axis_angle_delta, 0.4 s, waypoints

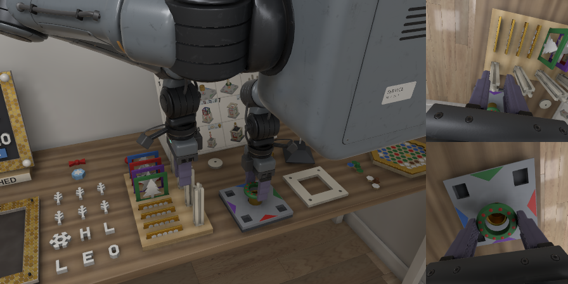R 292 -14 73, 0 0 -100, -100 5 0, 66. L 283 205 189, 0 0 -100, 100 -5 0, 26. Base. Camera -377 420 749, 76 -34 -55, -40 -92 2

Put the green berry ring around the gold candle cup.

right position: 0.0 -0.3 -0.9; rotation: -0.23 0.51 0.83 0.3; gripper: 5.8
left position: 0.0 0.0 0.0; rotation: 0.19 0.07 0.98 0.4
base: 0.0 0.0 0.0
